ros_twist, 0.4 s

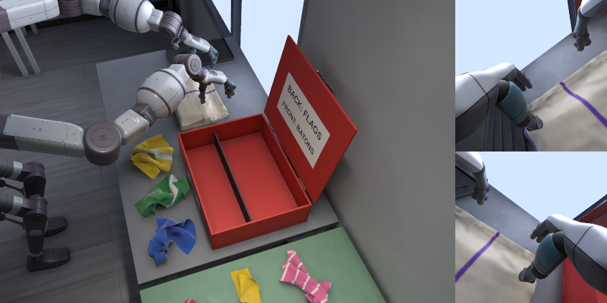R 982 -46 81, 0 0 -100, 100 8 0, 93, tips 22 2 154, 30 116 155, 6 116 155. L 982 171 78, 0 1 -100, -100 7 1, 89, tips 21 -5 154, 30 -112 155, 6 -116 155. Base. Camera 635 -1239 1254, 20 59 -78, 95 -32 0

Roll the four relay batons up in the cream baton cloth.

right_twist: {linear: {x: 0.012, y: -0.010, z: -0.018}, angular: {x: 0.00, y: 0.00, z: -0.03}}
right_gripper: {position: 0.065}
right_thumb: {thumb_x: 0.000, thumb_y: 0.027, thumb_z: 0.000}
right_index: {index_x: 0.000, index_y: -0.035, index_z: 0.000}
right_middle: {middle_x: 0.000, middle_y: -0.033, middle_z: 0.000}
left_twist: {linear: {x: 0.008, y: 0.017, z: -0.017}, angular: {x: 0.00, y: 0.00, z: 0.02}}
left_gripper: {position: 0.058}
left_thumb: {thumb_x: -0.001, thumb_y: -0.029, thumb_z: 0.000}
left_index: {index_x: 0.000, index_y: 0.034, index_z: 0.000}
left_middle: {middle_x: 0.000, middle_y: 0.036, middle_z: 0.000}
cmd_vel: {linear: {x: 0.000, y: 0.000}, angular: {z: 0.000}}
